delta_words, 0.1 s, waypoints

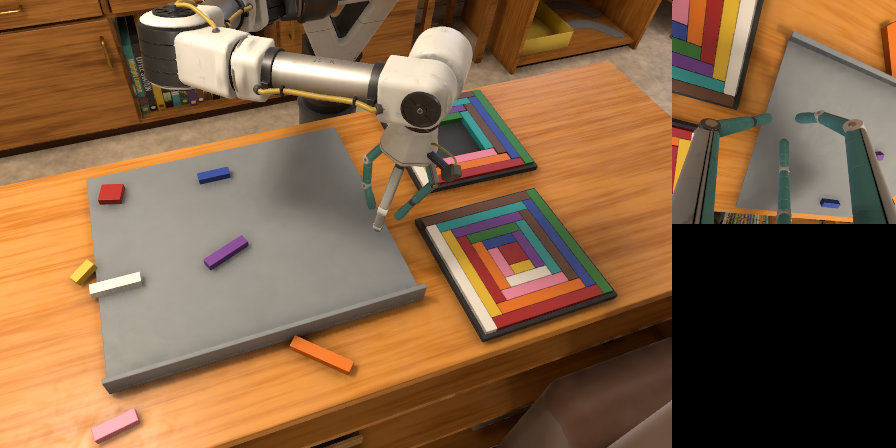R 104 694 583, -14 99 -2, -98 -14 -16, 40, tips 0 -26 200, 23 13 199, -23 13 200. Base. Camera 776, 3 78 63, 100 -4 0

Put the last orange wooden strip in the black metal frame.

R left 30 near 80 tipaway 1 ccw 20 tipright 3 close 1t500500500i500500500m500500500 B500500500
